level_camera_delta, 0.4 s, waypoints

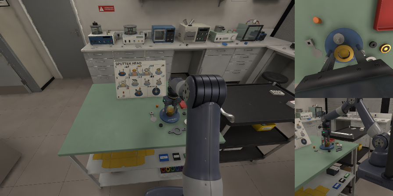R 160 586 561, 0 100 0, 95 0 31, 58. Base. Head 3 40. Camera 649, 0 65 76, 100 0 0

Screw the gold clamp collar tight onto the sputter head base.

R500500500501603500496 B500500500
